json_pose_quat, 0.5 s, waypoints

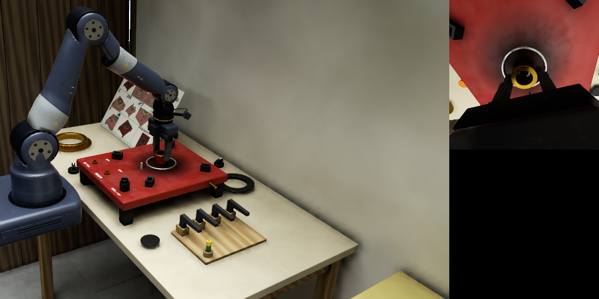R 479 -26 129, 0 0 -100, 7 -100 0, 52. Base. Camera -394 -1350 870, 60 69 -41, 78 -62 9
{"arm": {"position": [0.479, -0.026, 0.129], "rotation": [0.001, -0.999, -0.033, 0.001], "gripper": 0.052}, "base": [0.000, 0.000, 0.000]}

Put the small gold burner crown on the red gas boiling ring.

{"arm": {"position": [0.479, -0.026, 0.119], "gripper": 0.064}}
